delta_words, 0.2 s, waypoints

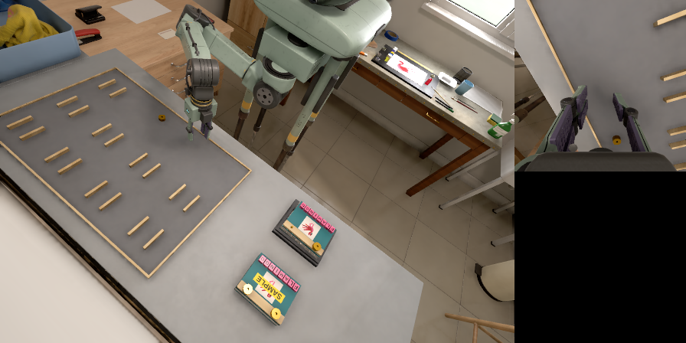R -29 680 589, 0 100 0, -82 0 -57, 43. Base. Camera 1554, 21 80 55, 97 -26 0

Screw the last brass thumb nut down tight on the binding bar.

R left 45 down 2 away 37 ccw 5 B500500500
